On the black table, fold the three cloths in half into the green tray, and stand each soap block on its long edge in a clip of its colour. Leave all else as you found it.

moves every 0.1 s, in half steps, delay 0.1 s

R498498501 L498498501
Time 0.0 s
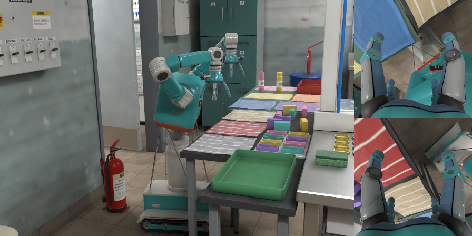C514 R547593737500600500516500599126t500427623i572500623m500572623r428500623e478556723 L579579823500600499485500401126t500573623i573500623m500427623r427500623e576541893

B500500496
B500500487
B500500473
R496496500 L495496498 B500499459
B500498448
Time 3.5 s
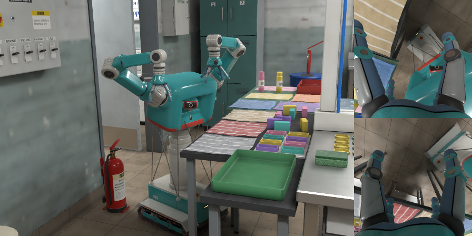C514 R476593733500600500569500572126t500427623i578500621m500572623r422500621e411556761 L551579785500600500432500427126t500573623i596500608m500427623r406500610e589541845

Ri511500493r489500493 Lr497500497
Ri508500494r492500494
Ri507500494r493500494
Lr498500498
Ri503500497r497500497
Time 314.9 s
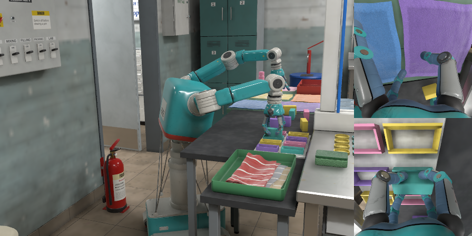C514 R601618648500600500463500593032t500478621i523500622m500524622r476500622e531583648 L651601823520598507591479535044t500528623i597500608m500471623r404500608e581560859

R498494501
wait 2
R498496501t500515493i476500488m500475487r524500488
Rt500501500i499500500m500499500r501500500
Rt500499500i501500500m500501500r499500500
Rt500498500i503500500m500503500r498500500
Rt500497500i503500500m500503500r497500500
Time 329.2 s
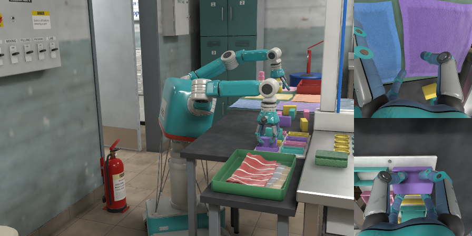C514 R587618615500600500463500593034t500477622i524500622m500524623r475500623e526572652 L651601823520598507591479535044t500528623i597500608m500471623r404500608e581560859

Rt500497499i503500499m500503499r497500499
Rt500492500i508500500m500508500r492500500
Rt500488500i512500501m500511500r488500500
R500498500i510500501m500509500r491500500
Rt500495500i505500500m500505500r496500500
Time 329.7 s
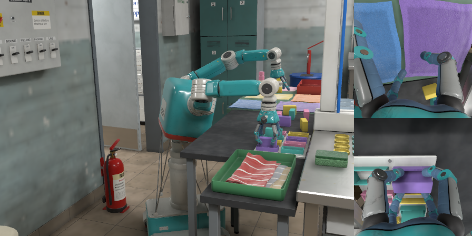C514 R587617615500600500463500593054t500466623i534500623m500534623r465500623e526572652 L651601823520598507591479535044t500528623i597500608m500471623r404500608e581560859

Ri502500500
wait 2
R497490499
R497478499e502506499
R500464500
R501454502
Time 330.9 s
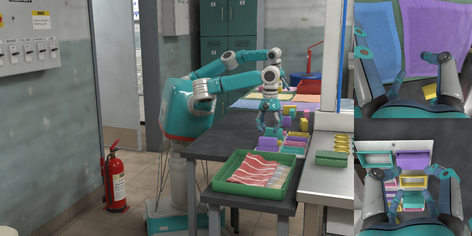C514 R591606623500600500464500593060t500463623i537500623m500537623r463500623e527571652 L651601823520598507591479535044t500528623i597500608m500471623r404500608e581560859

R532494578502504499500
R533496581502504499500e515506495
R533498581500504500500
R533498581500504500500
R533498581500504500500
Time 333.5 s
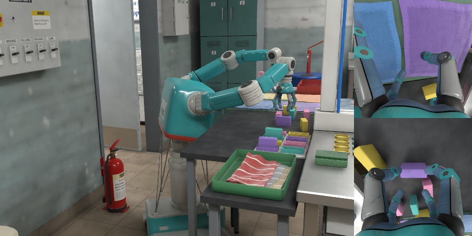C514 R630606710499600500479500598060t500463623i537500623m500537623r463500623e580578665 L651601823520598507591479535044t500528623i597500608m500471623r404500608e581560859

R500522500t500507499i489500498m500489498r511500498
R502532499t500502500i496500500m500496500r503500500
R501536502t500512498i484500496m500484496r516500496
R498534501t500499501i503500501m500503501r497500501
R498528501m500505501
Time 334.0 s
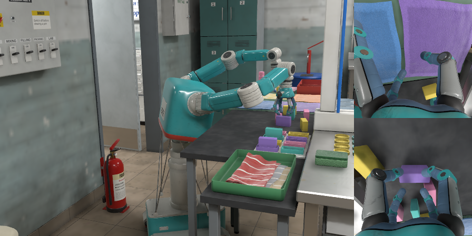C514 R630613710500600500480499598047t500468622i529500622m500529622r470500622e579580663 L651601823520598507591479535044t500528623i597500608m500471623r404500608e581560859

R498522501
R500520500r495500501
R499514498
R497506499i501500500
R498502501
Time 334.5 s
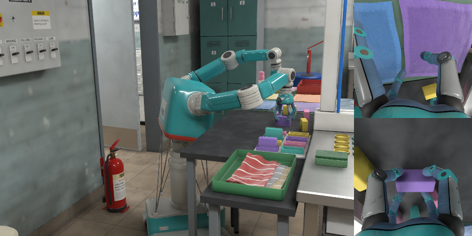C514 R630620710500600500480499598053t500467623i533500623m500533623r466500623e578582662 L651601823520598507591479535044t500528623i597500608m500471623r404500608e581560859

R498498501
hold
hold
Rt500505500i495500500m500496500r505500500
hold
Rt500505500m500495500
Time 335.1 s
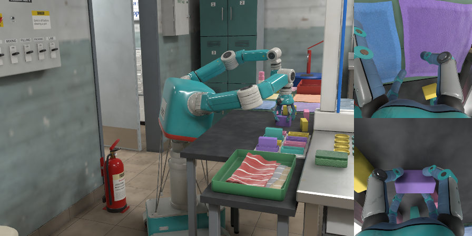C514 R630620710500600500480499598050t500469623i532500623m500533623r468500623e578582662 L651601823520598507591479535044t500528623i597500608m500471623r404500608e581560859

Rt500505500i495500500m500496500r505500500
Rt500505500i495500500m500496500r505500500
Rt500505500m500496500
Rt500501500i495500500m500496500r505500500
Rt500499500i501500500m500498500r499500500
Rt500514494i482500492m500482493r518500492
Rt500526486i467500480m500468481r533500480
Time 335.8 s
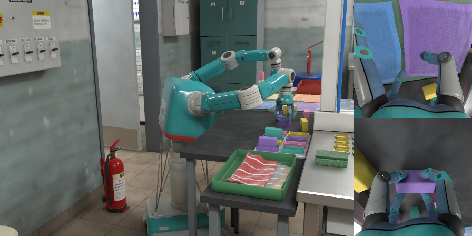C514 R630620710500600500480499598039t500474624i526500624m500527623r473500624e578582662 L651601823520598507591479535044t500528623i597500608m500471623r404500608e581560859

Ri467500480m500468481r533500480
Ri469500482r532500482
hold
hold
R497488499
R497478499
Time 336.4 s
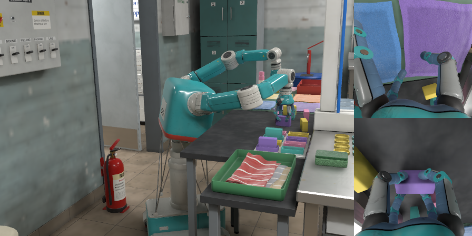C514 R630620710500600500480500598033t500477622i523500622m500524622r476500622e578582662 L651601823520598507591479535044t500528623i597500608m500471623r404500608e581560859

R500462500
R500448500
R500440500t500525486i466500478m500466478r535500478
R498442495t500528483i463500473m500463474r538500473
R497454477t500530480i460500469m500460469r541500469
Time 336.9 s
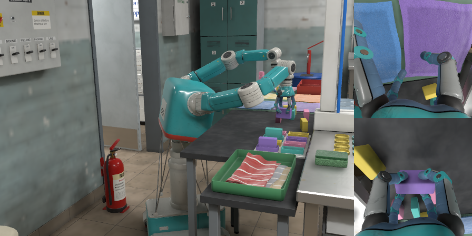C514 R630609710500600501480499598033t500477622i523500622m500524622r476500622e579580664 L651601823520598507591479535044t500528623i597500608m500471623r404500608e581560859

R495466454499498498500
R494478431497496499500
R494486415498494501500
R493494409500494500500
R492496407500494500500
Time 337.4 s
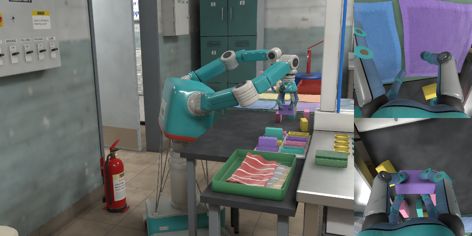C514 R629602693499600500476500597033t500478622i523500622m500524622r476500622e573578661 L651601823520598507591479535044t500528623i597500608m500471623r404500608e581560859

R492496407500494500500
R493496409500494500500
R493496409499494498500
R491496410499494498500
R490496408498492501500
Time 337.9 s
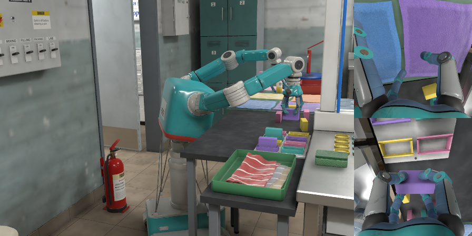C514 R627602668500600501471499596033t500478622i523500622m500524622r476500622e562577655 L651601823520598507591479535044t500528623i597500608m500471623r404500608e581560859

R493498409498492501500
R493498409500494500500
R494498411499494498500
R492502423
R494508441498496501500
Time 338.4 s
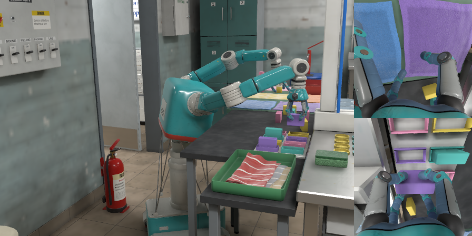C514 R625603644500600501465499594033t500478622i523500622m500524622r476500622e559577654 L651601823520598507591479535044t500528623i597500608m500471623r404500608e581560859

R496518465
R498528486500498500500
R498530496
R497526499
R498516501
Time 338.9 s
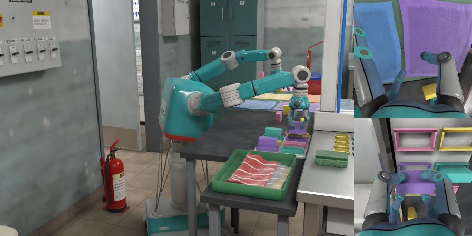C514 R624610637499600500463500593033t500478622i523500622m500524622r476500622e558578653 L651601823520598507591479535044t500528623i597500608m500471623r404500608e581560859

R498508501
hold
hold
hold
R498498501
R499502503
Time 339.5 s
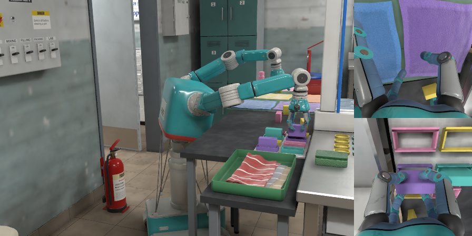C514 R624612637500600500463500593033t500478622i523500622m500524622r476500622e557578653 L651601823520598507591479535044t500528623i597500608m500471623r404500608e581560859

R499504503
R496506502
R496506502
R498506501
R500508500
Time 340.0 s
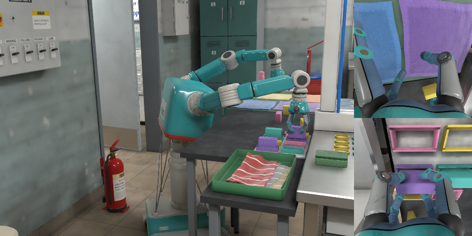C514 R624614638500600500463500593033t500478622i523500622m500524622r476500622e556578653 L651601823520598507591479535044t500528623i597500608m500471623r404500608e581560859

R498508501
R498508501
R498510501
R498512501
R498512501
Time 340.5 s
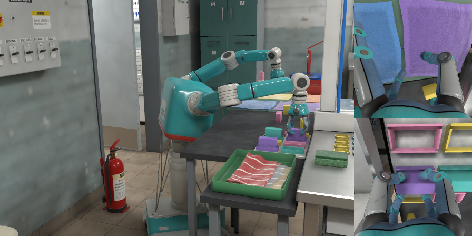C514 R624617638500600500463500593033t500478622i523500622m500524622r476500622e555578652 L651601823520598507591479535044t500528623i597500608m500471623r404500608e581560859

R498512501
R498512501
R498514501
R498516501
hold
hold
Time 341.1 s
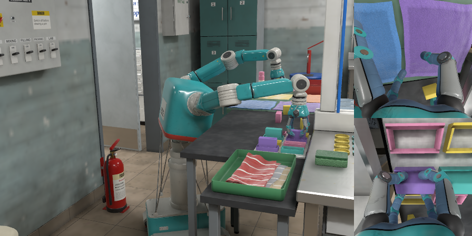C514 R624618638500600500464500593033t500478622i523500622m500524622r476500622e555578652 L651601823520598507591479535044t500528623i597500608m500471623r404500608e581560859

R500514500
R500512500
R498508501
R498504501
R498500501
R498498501
R498496501500498500500
hold
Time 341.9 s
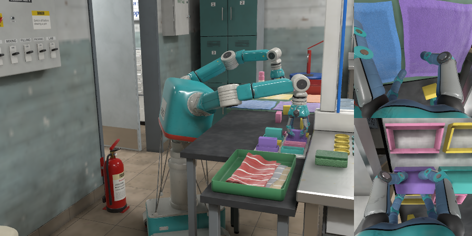C514 R624618638500600500464500593033t500478622i523500622m500524622r476500622e555578652 L651601823520598507591479535044t500528623i597500608m500471623r404500608e581560859

hold
R498494501
hold
R498492501
hold
hold
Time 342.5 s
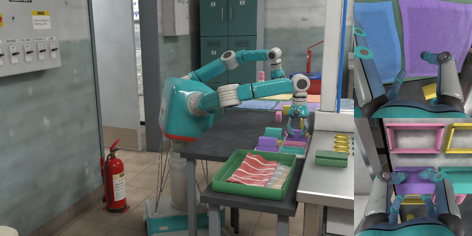C514 R624618638500600500463500593033t500478622i523500622m500524622r476500622e555578652 L651601823520598507591479535044t500528623i597500608m500471623r404500608e581560859

hold
R498492501
hold
R498492501
hold
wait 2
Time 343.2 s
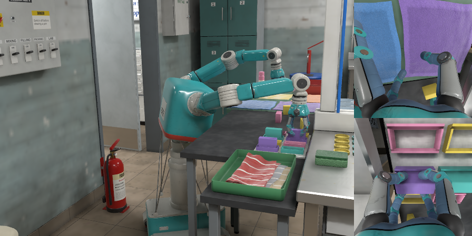C514 R624617638500600500463500593033t500478622i523500622m500524622r476500622e555578652 L651601823520598507591479535044t500528623i597500608m500471623r404500608e581560859

R498492501
R498490501
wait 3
R498492501
R498490501
hold
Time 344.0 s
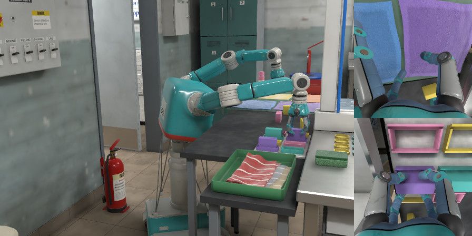C514 R624616638500600500463500593033t500478622i523500622m500524622r476500622e555578652 L651601823520598507591479535044t500528623i597500608m500471623r404500608e581560859

hold
hold
R498492501
R498488501
hold
hold
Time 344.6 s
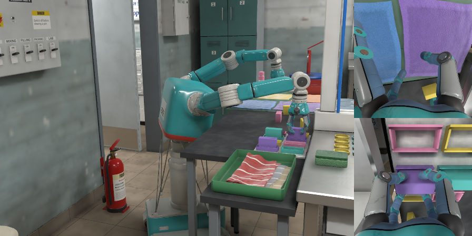C514 R624615638500600500463500593033t500478622i523500622m500524622r476500622e555578652 L651601823520598507591479535044t500528623i597500608m500471623r404500608e581560859

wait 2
R498492501
R498490501
R497488499
R497490499
hold
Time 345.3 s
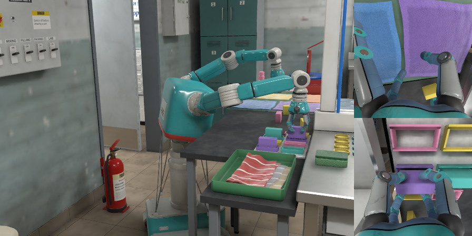C514 R624614638500600500463499593033t500478622i523500622m500524622r476500622e556578653 L651601823520598507591479535044t500528623i597500608m500471623r404500608e581560859

hold
hold
R499498498
R497502499
R498506501
R498508501
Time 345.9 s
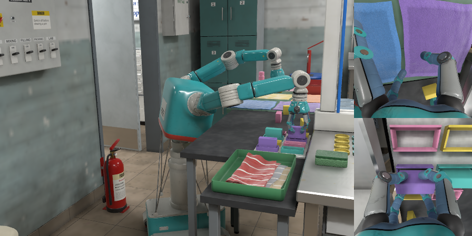C514 R624614638500600500463500593033t500478622i523500622m500524622r476500622e556578653 L651601823520598507591479535044t500528623i597500608m500471623r404500608e581560859

R498508501
R497508499
R498510501
R498510501
hold
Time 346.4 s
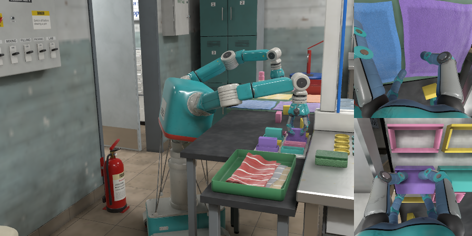C514 R624617638500600500463500593033t500478622i523500622m500524622r476500622e555578652 L651601823520598507591479535044t500528623i597500608m500471623r404500608e581560859

hold
hold
R498502501
R498506501
R498508501
R498510501
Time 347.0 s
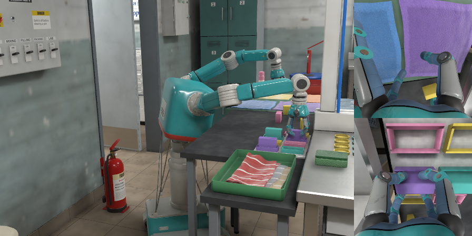C514 R624618638500600500463500593033t500478622i523500622m500524622r476500622e555578652 L651601823520598507591479535044t500528623i597500608m500471623r404500608e581560859

R498514501
R498518501
R498522501
R498526501
R499528503
